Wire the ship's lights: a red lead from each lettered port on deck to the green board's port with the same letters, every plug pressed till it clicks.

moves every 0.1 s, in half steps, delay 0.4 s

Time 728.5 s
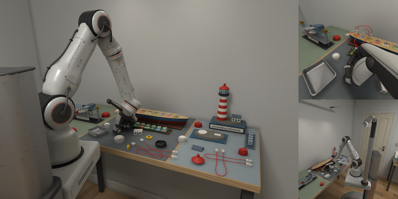C517 R445633538451587510520500598001t525550655i526582657m509562605r486557593l470556584e448486463

Ri501495498m500500496r499501496l500501497
Rm500500496r499501496l500501497
hold
Rt500504498i500497499m500500501r500500501l501499501
Rt499500499i499502500m500500508r500499503l500500504
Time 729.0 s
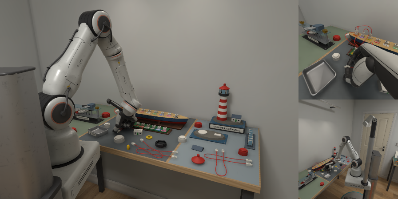C517 R445633538451587510520500598000t525550655i526580656m509561596r487557586l471557578e448486463

Rt499498500i499505501m500499509r500500508l500499505
Rt499497500m500500505r500500507l500499503
Ri499503500m500500503r500501505l500500502
Ri500502500m500500503r500500503l500500502
Ri500502500m500500503r500500502l500500502
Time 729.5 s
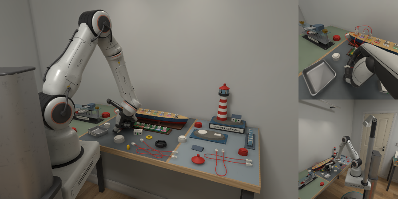C517 R445633538451587510520500598000t525550654i526581656m509561596r486557585l470557577e448486463

Rt500498501m500501502l500500502
Rm499502502l501500502
Rt499498501
Rt499499501i500499500m500501501l501499501
Rt500501500
